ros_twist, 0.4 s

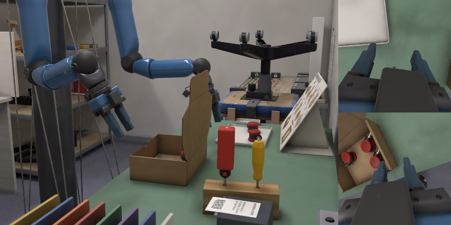R 494 -244 180, 43 23 -88, -1 -97 -26, 35. L 506 282 98, 22 7 -97, -1 -100 -7, 72. Base. Camera 1255 -1111 486, -56 80 -22, 82 57 0

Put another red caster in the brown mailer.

right_twist: {linear: {x: 0.000, y: 0.000, z: 0.000}, angular: {x: 0.00, y: 0.00, z: 0.00}}
right_gripper: {position: 0.035}
left_twist: {linear: {x: 0.159, y: 0.183, z: -0.029}, angular: {x: -0.10, y: -0.16, z: 0.09}}
left_gripper: {position: 0.072}
cmd_vel: {linear: {x: 0.000, y: 0.000}, angular: {z: 0.000}}
